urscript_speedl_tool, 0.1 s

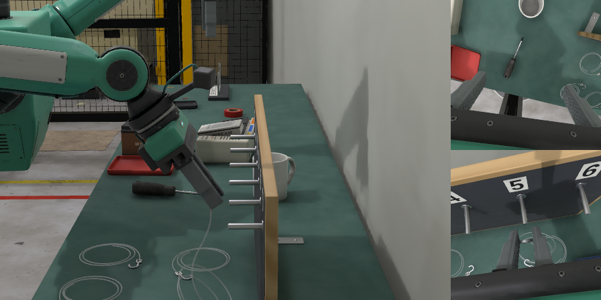R -21 344 981, 57 82 0, -1 1 -100, 19. L -37 187 1599, 0 100 0, 9 0 -100, 110. Camera 576, 0 27 96, 100 1 0

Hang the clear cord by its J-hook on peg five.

speedl(in_tool([0.019, 0.006, 0.040, 0.00, 0.00, 0.00]), a=5) # right
rq_move(221) # right
speedl(in_tool([0.000, 0.000, 0.000, 0.00, 0.00, 0.00]), a=5) # left
rq_move(0) # left
